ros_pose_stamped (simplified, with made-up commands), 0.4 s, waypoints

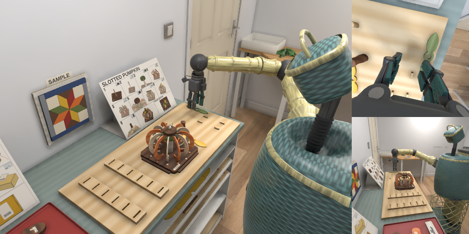R 652 -352 91, 1 1 -100, -11 -99 -2, 52. Camera 38 721 803, 48 -69 -54, -82 -58 2
pose: {position: {x: 0.6525, y: -0.3522, z: 0.0910}, orientation: {x: -0.999, y: 0.054, z: -0.003, w: 0.008}}
gripper: {position: 0.0515}

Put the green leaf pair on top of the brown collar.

pose: {position: {x: 0.6682, y: -0.4157, z: 0.0624}, orientation: {x: -1.000, y: 0.005, z: -0.006, w: 0.002}}
